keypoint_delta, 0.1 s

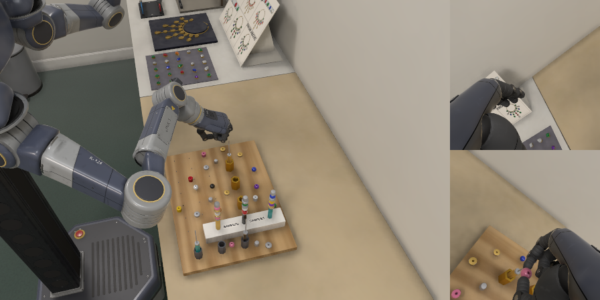R -38 819 781, 2 100 4, 97 -3 24, 3, tips 18 33 106, 18 59 108, 6 44 68, -10 40 60, -21 40 55. L -156 557 1148, 0 100 0, -97 0 -23, 96, tips 15 12 123, 21 -106 124, 4 -106 125, -13 -107 122, -28 -104 102. Base. Camera 974, -1 74 67, 100 1 0

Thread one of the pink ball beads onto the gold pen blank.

R532485493504499500496499498t500502499i501496499m500500498r500500499l500500498 L500500500 B500500500
